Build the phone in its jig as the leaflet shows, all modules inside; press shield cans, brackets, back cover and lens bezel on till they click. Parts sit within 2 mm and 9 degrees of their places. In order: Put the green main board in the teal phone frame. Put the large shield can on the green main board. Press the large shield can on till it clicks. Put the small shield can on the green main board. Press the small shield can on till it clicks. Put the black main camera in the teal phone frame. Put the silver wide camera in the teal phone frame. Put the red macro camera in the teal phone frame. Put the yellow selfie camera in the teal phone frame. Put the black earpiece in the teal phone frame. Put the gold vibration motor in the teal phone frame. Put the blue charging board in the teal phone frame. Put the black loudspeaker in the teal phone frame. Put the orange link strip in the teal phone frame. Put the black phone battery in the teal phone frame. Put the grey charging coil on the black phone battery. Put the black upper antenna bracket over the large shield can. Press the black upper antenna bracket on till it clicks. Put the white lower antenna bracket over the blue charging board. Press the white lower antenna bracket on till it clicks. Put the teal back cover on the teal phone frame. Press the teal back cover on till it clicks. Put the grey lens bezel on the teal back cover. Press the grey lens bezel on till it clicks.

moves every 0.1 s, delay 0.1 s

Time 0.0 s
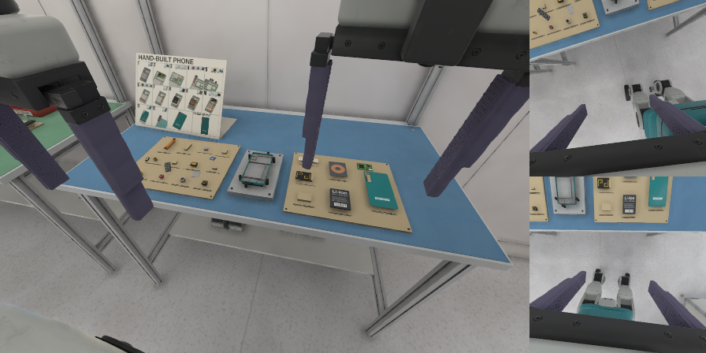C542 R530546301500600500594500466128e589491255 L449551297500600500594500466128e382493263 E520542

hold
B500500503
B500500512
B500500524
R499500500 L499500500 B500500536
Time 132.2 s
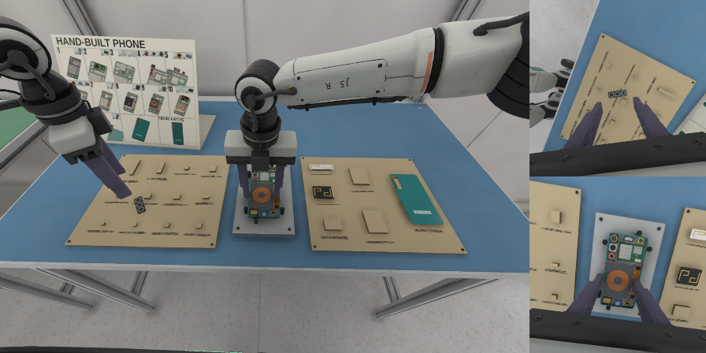C550 R498609328500600500600500499061e566521301 L421595325500600500446500584063e372533268 E502550

R506489500500509500500
R511491501500515500488
R514494503500517500500
R515497503499517500500
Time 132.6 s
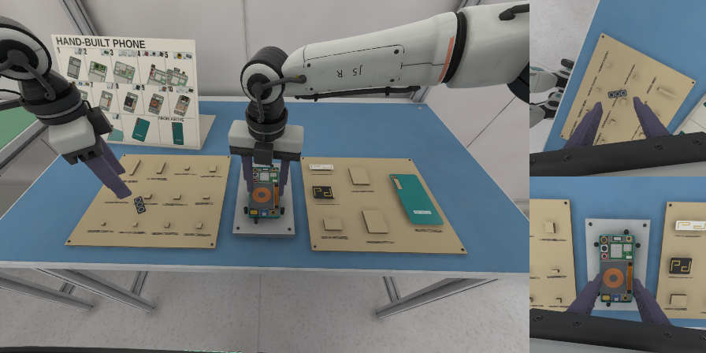C550 R501604328500600501598500482061e568518300 L421595325500600500446500584063e372533269 E502550

R516499502499518500500
R516499502500518500500
R516499503500517500500
R516500503500517500500e510494496
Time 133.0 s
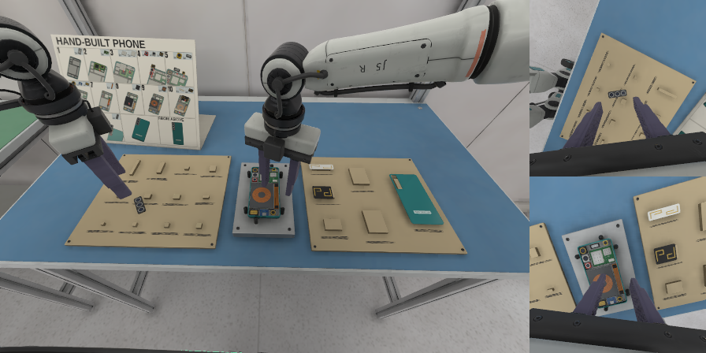C550 R508604329500600500590500457049e574517299 L421595325500600500446500584063e372533269 E502550

R516500503500518500500
R516500502500518500500
R516500502500517500500
R517501503499517499500
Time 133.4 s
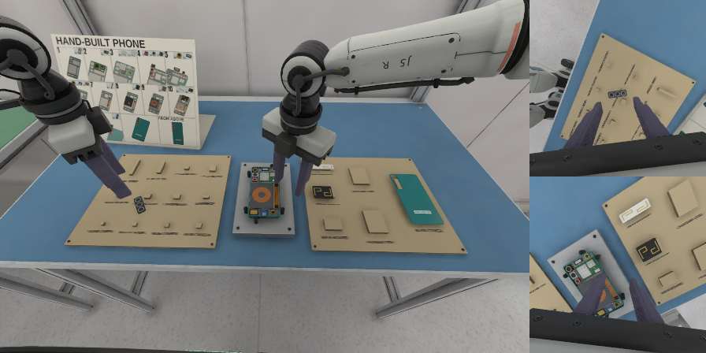C550 R515604330500600500575501434049e579515297 L421595325500600500446500584063e372533268 E502550

R516501503499517499500
R516501502500518500500
R516501502500518500500
R516501503500517500500
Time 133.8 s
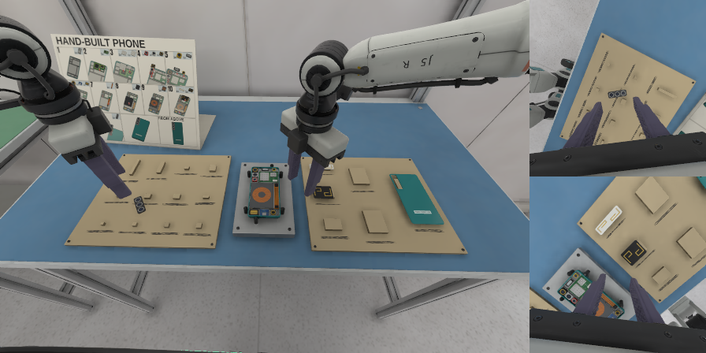C550 R523604331500600500554500416049e584514295 L421595325500600500446500584063e372533268 E502550

R515501503500517500500
R516502502500517500500
R516504502500517500500e508496495
R515505502500518500500
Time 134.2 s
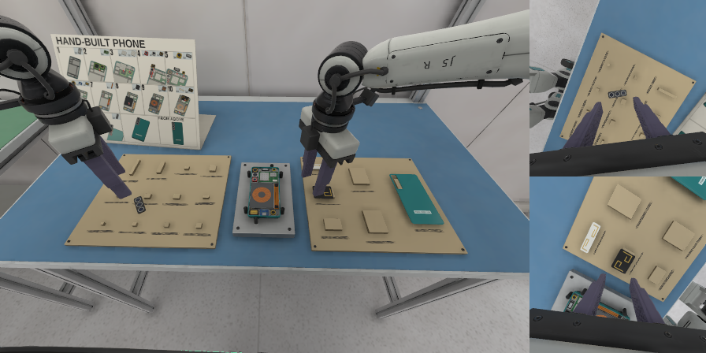C550 R530605333500600500531500405049e589513293 L421595325500600500446500584063e372533269 E502550

R513506502500518500500
R512508502500517500500
R508510502500513499500
R503510501500510500500
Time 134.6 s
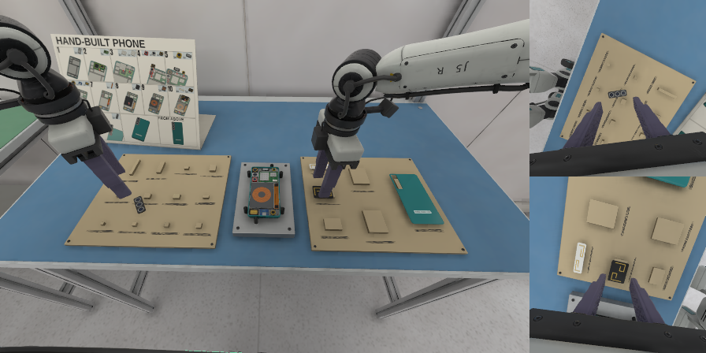C550 R535608333500600500505500400049e592513292 L421595325500600500446500584063e372533269 E502550

R501506500
hold
R500500500500500500500
hold
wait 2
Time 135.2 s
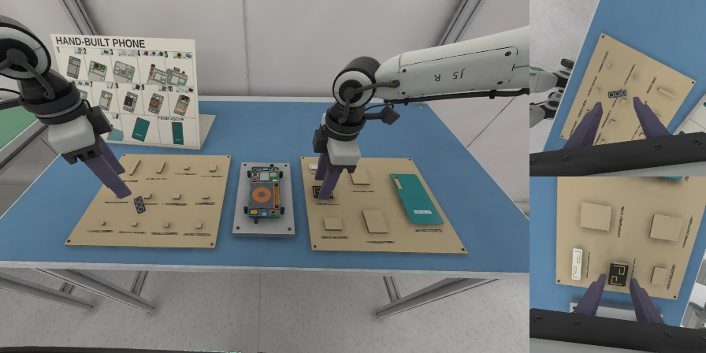C550 R536610334500600500498500400049e592514292 L421595325500600500446500584063e372533268 E502550

R500503500
R499507500
R499508500
R499508500500501500500
R500506501
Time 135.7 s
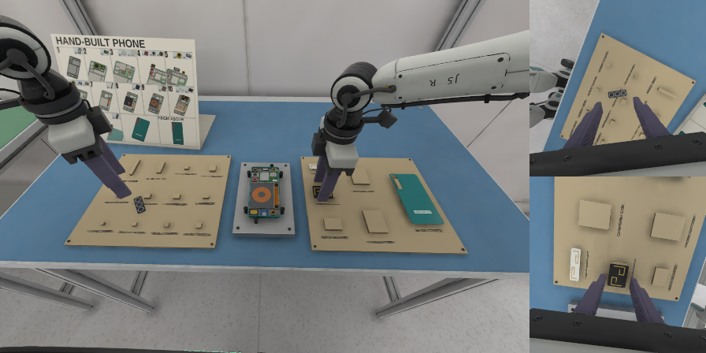C550 R536612333500600500498500400049e591515292 L421595325500600500446500584063e372533269 E502550

R500504501
R500503500
hold
hold
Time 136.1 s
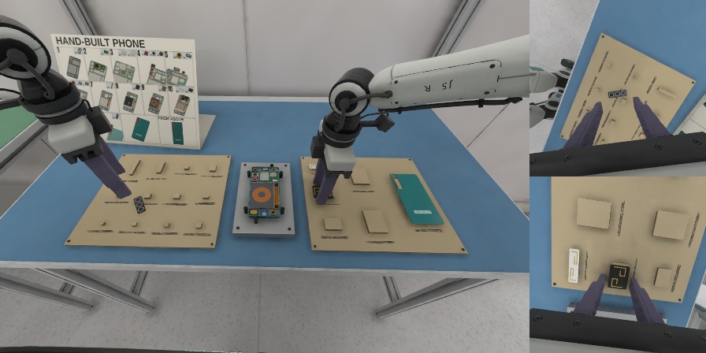C550 R535614334500600500497500400049e591516293 L421595325500600500446500584063e372533269 E502550

R500500500500500500485
hold
hold
hold
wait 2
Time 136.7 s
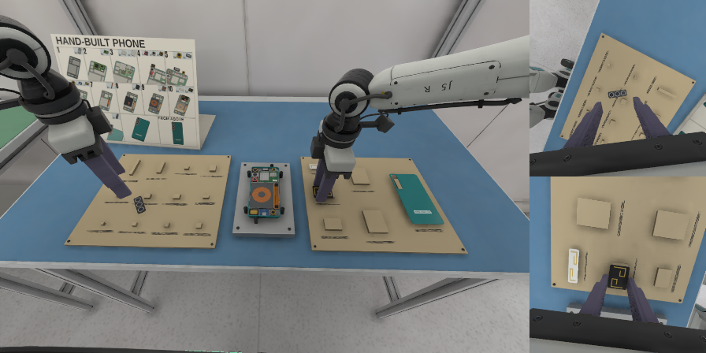C550 R535615334500600500497500400038e591516293 L421595325500600500446500584063e372533269 E502550

hold
R500500500500500500495
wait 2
R500494500
R498487500
R490479502
R479476506
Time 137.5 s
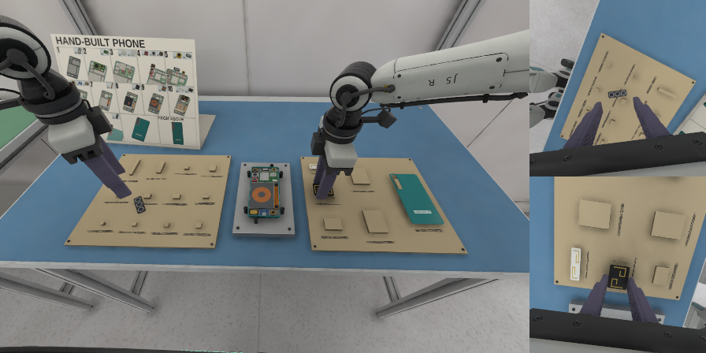C550 R535611334500600500497500400038e591515293 L421595325500600500446500584063e372533269 E502550

R465481509
R454489512e459498513
R450496513e453502513
R452499512500499500500
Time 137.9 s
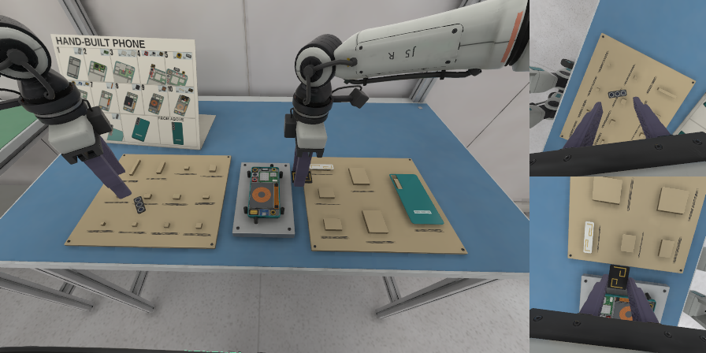C550 R518604338500600499497499400038e579513296 L421595325500600500446500584063e372533269 E502550

R459501510
R468503509
R480506506
R491507502
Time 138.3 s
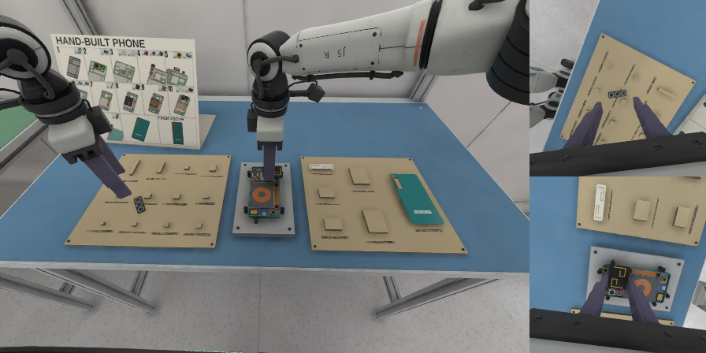C550 R502604342500600499498499400038e561517300 L421595325500600500446500584063e372533269 E502550

R498505501
hold
R500500500
hold
R500500500
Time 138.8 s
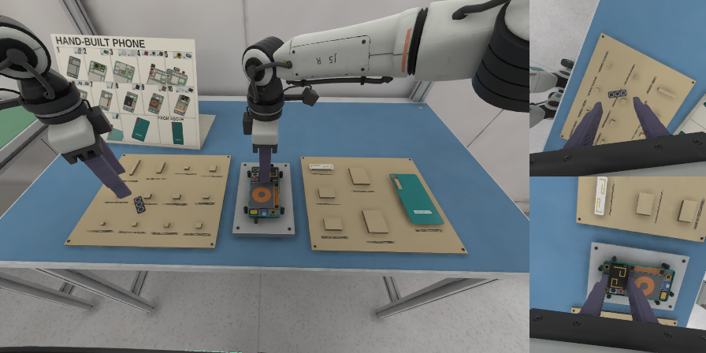C550 R501606343500600500498500400038e559519300 L421595325500600500446500584063e372533269 E502550

R500502500
R500505501
R500506501
R500505500
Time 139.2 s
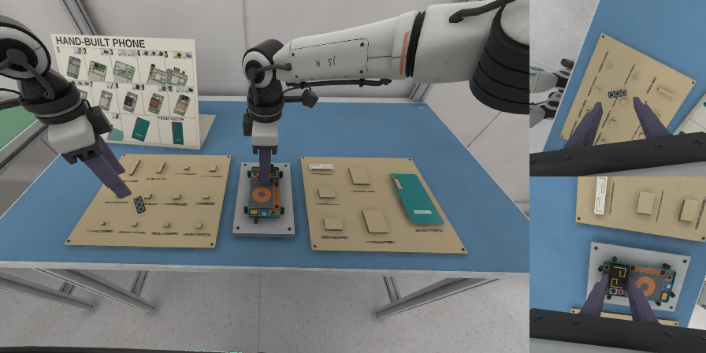C550 R500607343500600499498499400038e559519301 L421595325500600500446500584063e372533269 E502550

R501503500
R501502500501500500510
R500501500500500500506
R500500500
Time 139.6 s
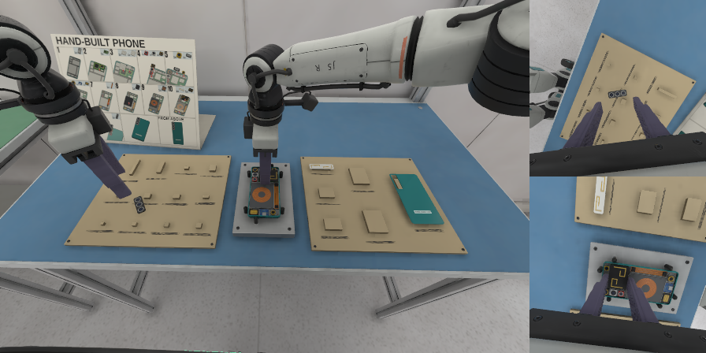C550 R501609343500600500498500400038e559520301 L421595325500600500446500584063e372533269 E502550

hold
hold
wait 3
R500498500
R500497500500501500460
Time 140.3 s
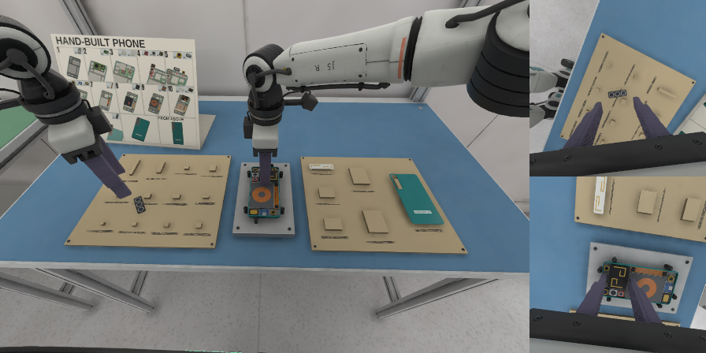C550 R501609343500600500498500400044e559520301 L421595325500600500446500584063e372533269 E502550

R500498500500500500460
R500499500500500500460
hold
R500500500500500500475
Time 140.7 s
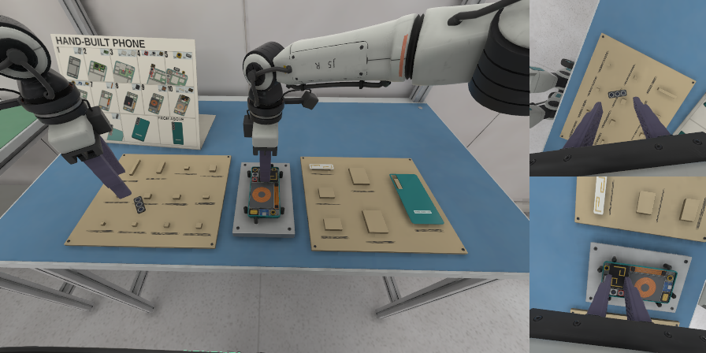C550 R501608343500600500498500400014e559520301 L421595325500600500446500584063e372533269 E502550

hold
hold
R502500500
R504500500
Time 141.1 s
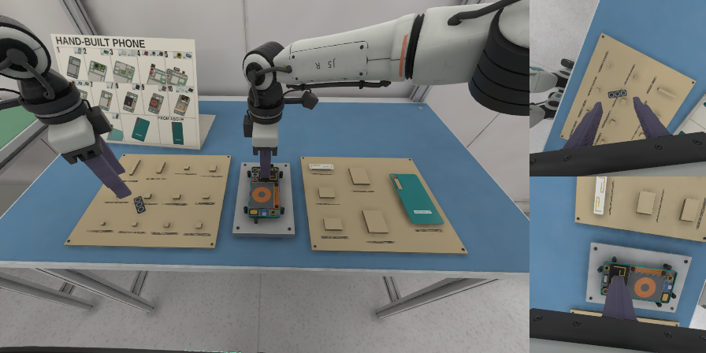C550 R501608343500600500498500400000e559520301 L421595325500600500446500584063e372533269 E502550

R505500500
R505500500
R503501500
hold
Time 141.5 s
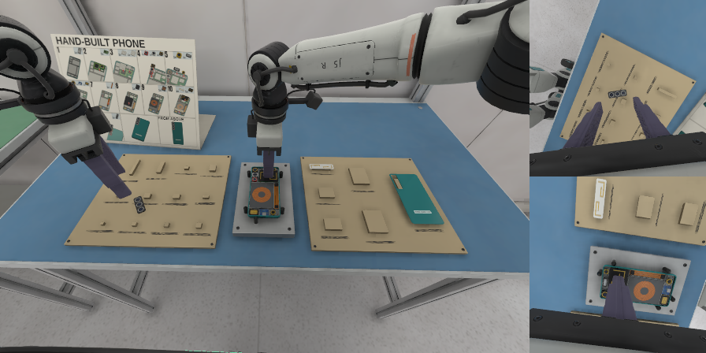C550 R503608343500600500498500400000e561519301 L421595325500600500446500584063e372533269 E502550

R500501500
hold
hold
R500502500
R500505500
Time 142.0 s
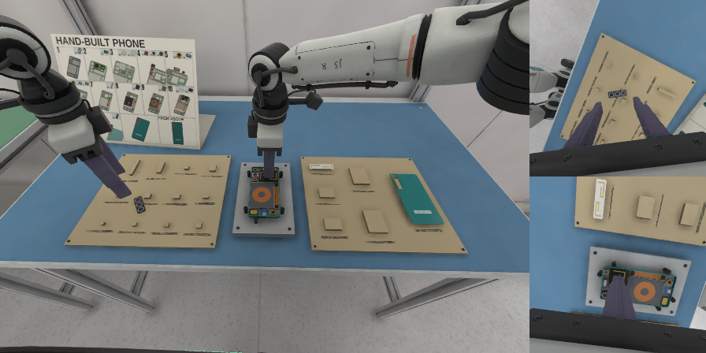C550 R503608343500600500498500400000e561519301 L421595325500600500446500584063e372533269 E502550

R500507500
R500509500
R500511500500500500500
R500513500
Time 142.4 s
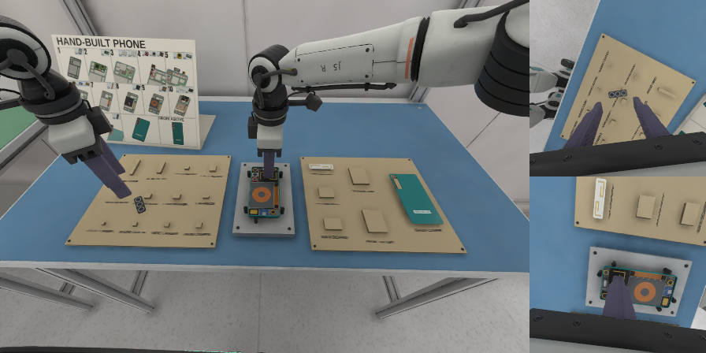C550 R503609343500600500498500400000e561520301 L421595326500600501446500584063e372533269 E502550

hold
hold
R500507500
R501501500
R506491502
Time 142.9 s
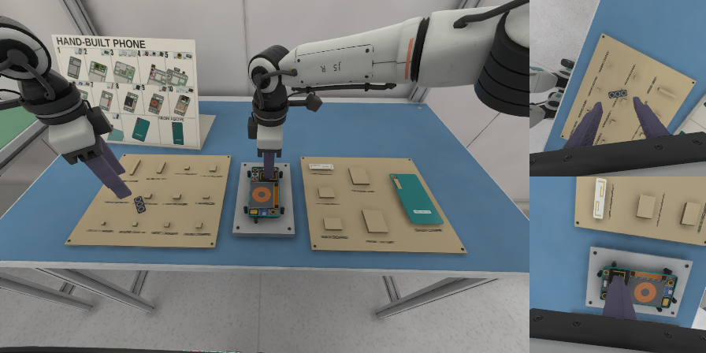C550 R503609343500600500498500400000e561520301 L421595325500600500446500584063e372533269 E502550

R515482505500500500529
R528483509
R540492513
R546498516
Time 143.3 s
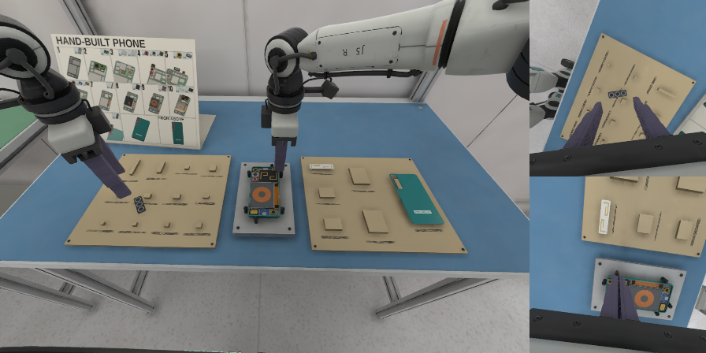C550 R512603346500600500498500400013e566517300 L421595325500600500446500584063e372533269 E502550

R546501516
R544503515
R541505514e519502496
R534509511
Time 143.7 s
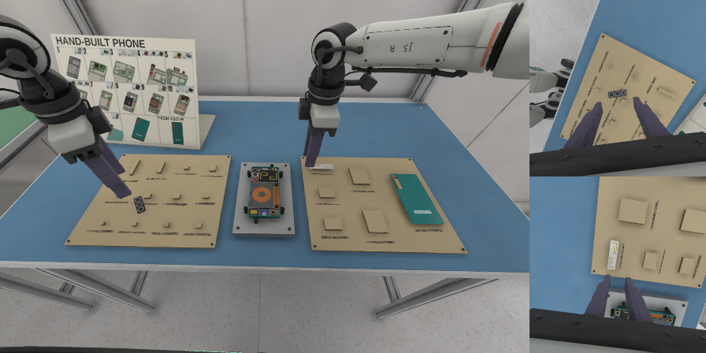C550 R532604353500600500498500400029e579519298 L421595325500600500446500584063e372533269 E502550

R524511509
R514512505
R505510502
hold
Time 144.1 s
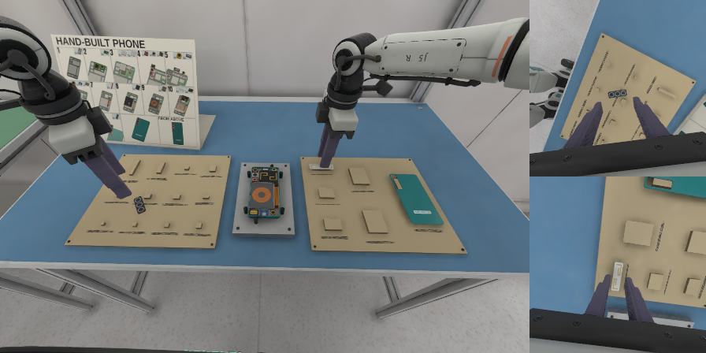C550 R541609356500600500498500400029e584521297 L421595325500600500446500584063e372533268 E502550

hold
R500500500500499500500
hold
hold
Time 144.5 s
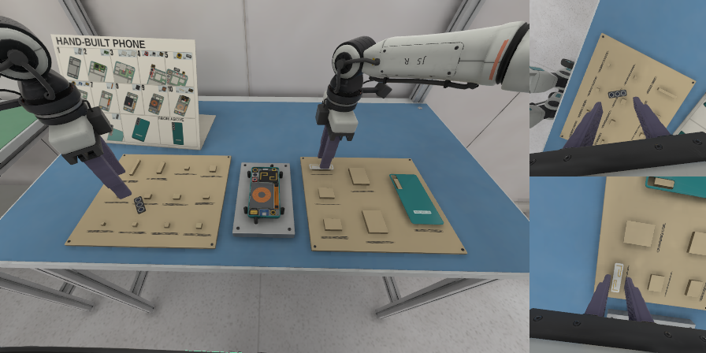C550 R541609356500600500499500400029e584522297 L421595325500600500446500584063e372533269 E502550

R500504500
R500507500
R500509501
R500509501
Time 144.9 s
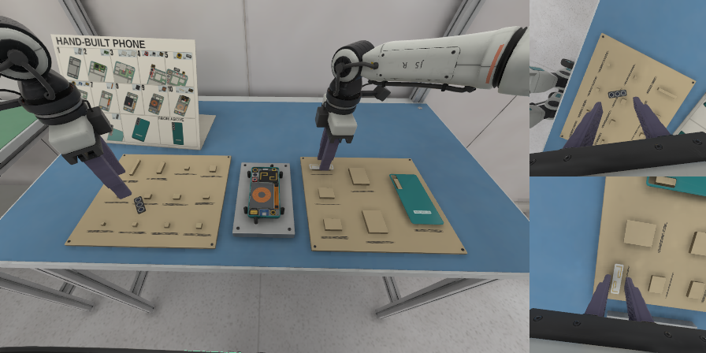C550 R541612356500600500499500400029e584523298 L421595325500600500446500584063e372533269 E502550

R500508500
R500506500
hold
R501502500
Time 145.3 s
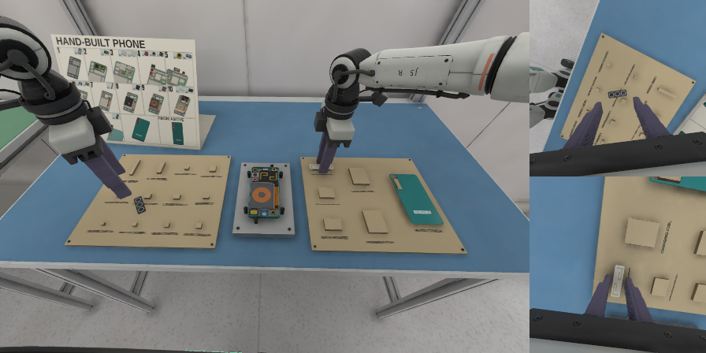C550 R541615356500600500499500400029e583525298 L421595325500600500446500584063e372533269 E502550

R500501500501500500485
hold
hold
hold
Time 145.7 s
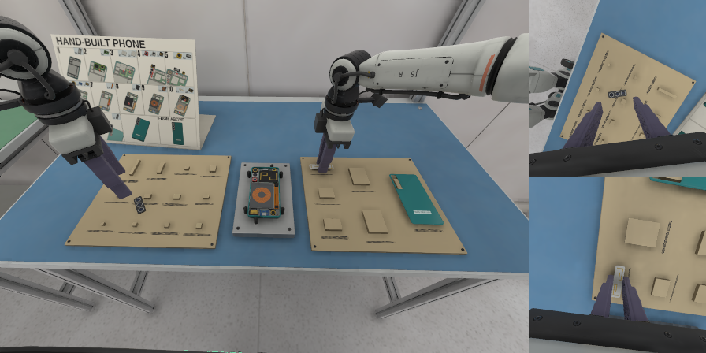C550 R541615356500600500499500400018e583525298 L421595325500600500446500584063e372533269 E502550

hold
R500500500500500500495
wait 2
R500494500
R499487498
R493480492
R485478485
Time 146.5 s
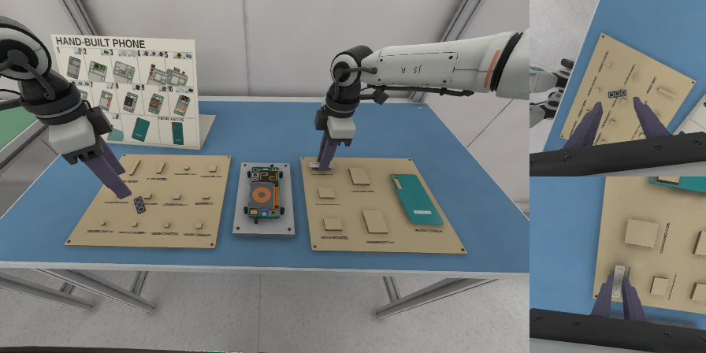C550 R541612356500600501499501400018e584523298 L421595325500600500446500584063e372533268 E502550

R475482476
R467489468499500500500
R463495465
R463498464e486487500
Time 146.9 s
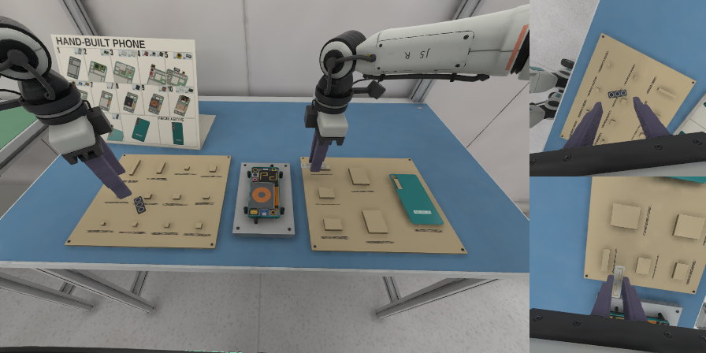C550 R531605346500600501499501400018e583516296 L421595325500600500446500584063e372533269 E502550

R463498464
R464499464
R465499465
R466499467
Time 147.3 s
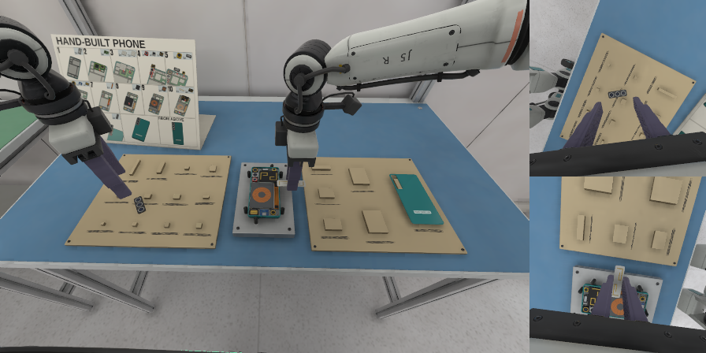C550 R514604330501600501498501400018e577511296 L421595325500600500446500584063e372533269 E502550

R471501471
R477503477
R486505487
R494507494
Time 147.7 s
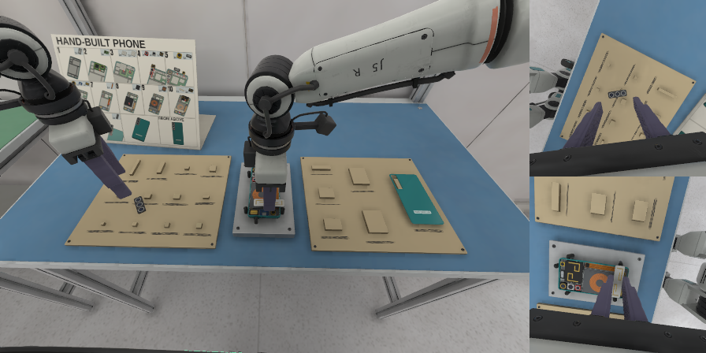C550 R502604317500600500498500400018e568509297 L421595325500600500446500584063e372533269 E502550

R498506498
hold
hold
hold
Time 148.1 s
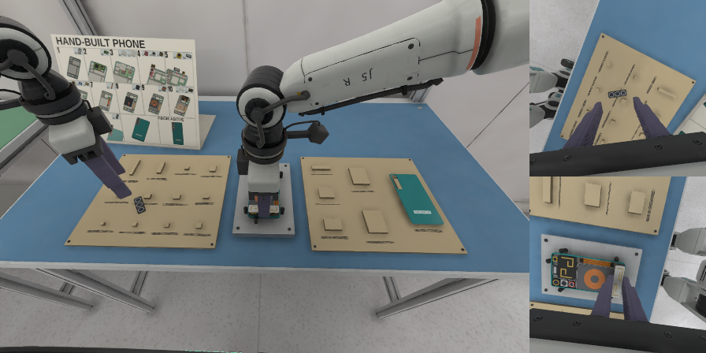C550 R500606316500600500498500400018e567510297 L421595325500600500446500584063e372533269 E502550

R500502500
R500504501
R500505501
R500505500
R500504500
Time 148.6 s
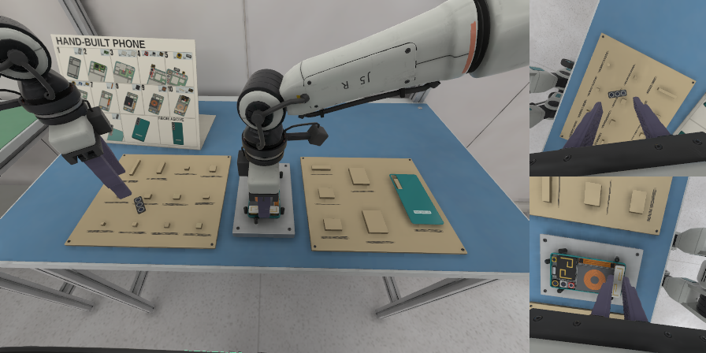C550 R500608316500600500499500400018e566511298 L421595325500600500446500584063e372533269 E502550

R500502500500500500510
R500501500500500500506
R500500500
hold
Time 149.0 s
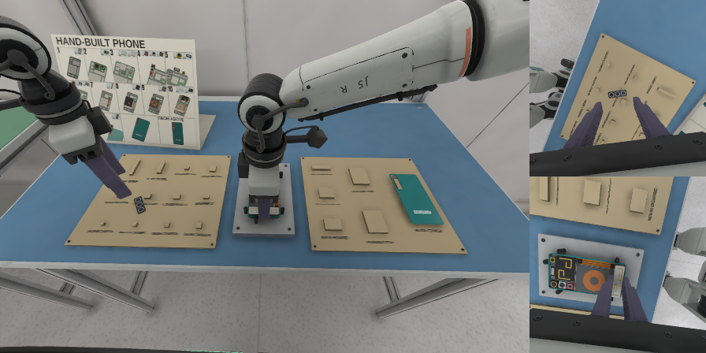C550 R500609316500600500499500400018e566511298 L421595325500600500446500584063e372533269 E502550

hold
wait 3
R500498500
R500497500500500500476
hold
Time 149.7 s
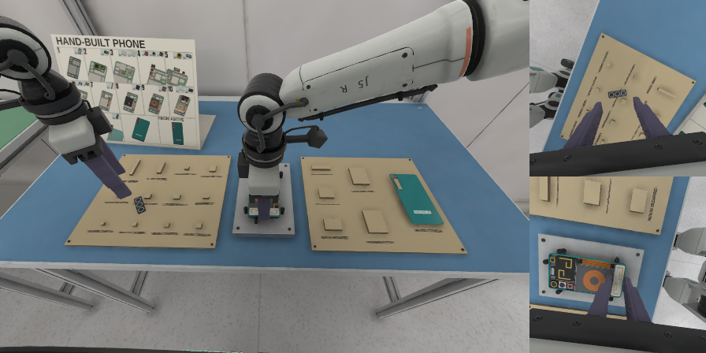C550 R500609316500600500499500400024e566511298 L421595325500600500446500584063e372533268 E502550

hold
hold
hold
hold
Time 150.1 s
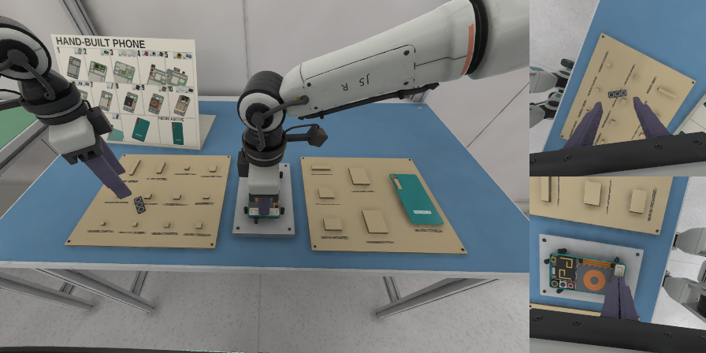C550 R500608316500600500499500400000e566511298 L421595325500600500446500584063e372533269 E502550

hold
R500500501
R500500503
R500501502e497497499
R499502500e497497499
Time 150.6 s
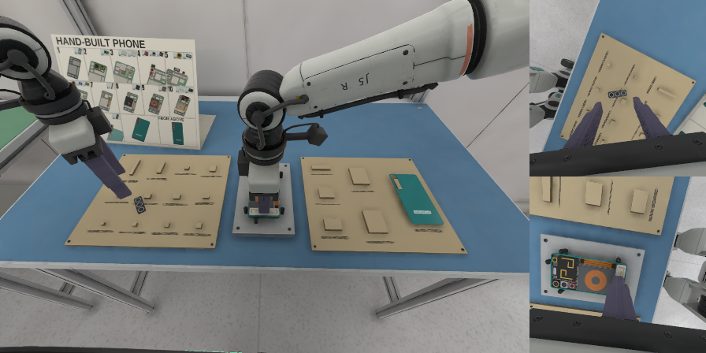C550 R500608317500600500499500400000e566511298 L421595325500600500446500584063e372533269 E502550

R500501500e499500500
hold
hold
hold
R500502500
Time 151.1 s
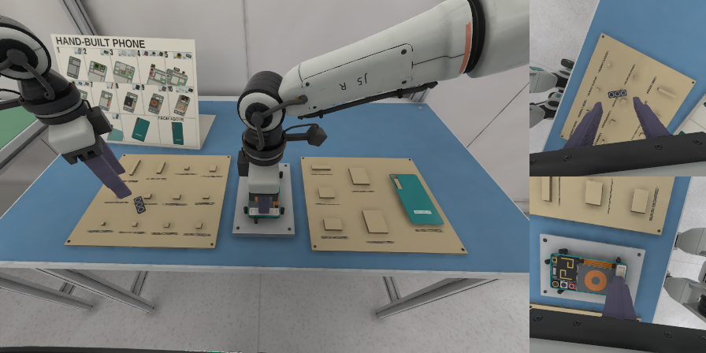C550 R500608317500600500499500400000e566510298 L421595325500600500446500584063e372533269 E502550

R500504500
R500506500
R500509500
R500510500
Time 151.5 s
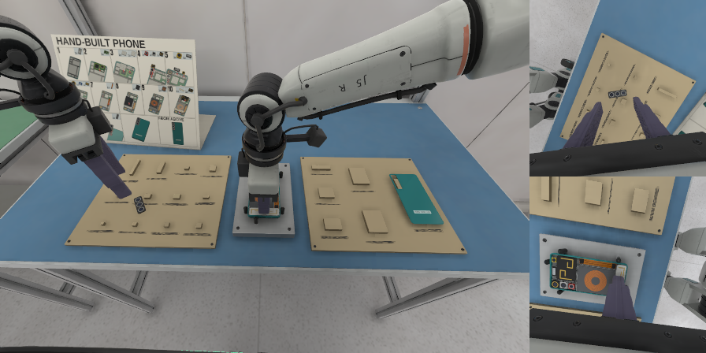C550 R500609317500600500499500400000e566511298 L421595325500600500446500584063e372533269 E502550

R500511500
R500511500
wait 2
R500504500
R502497500499499500500
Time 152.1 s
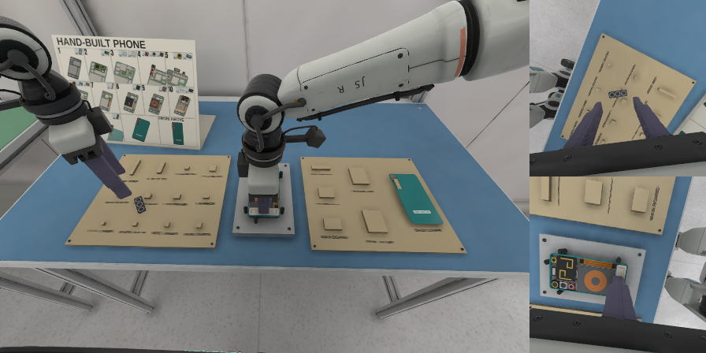C550 R500609317500600501498501400000e565511298 L421595326500600501446500584063e372533269 E502550

R510488501500494500500
R520480502501488500540
R530484504500484500540
R538493506500482500540
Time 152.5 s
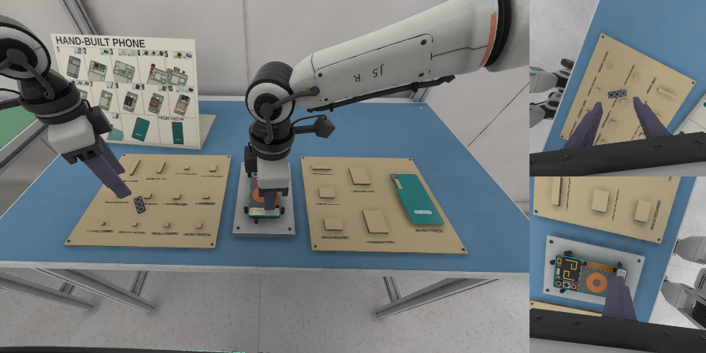C550 R504604317500600501508501400000e571509296 L421595325500600500446500584063e372533269 E502550

R541500506500481500540
R541501506500481500540e535502489
R541502505499481500540
R541502506500481499540
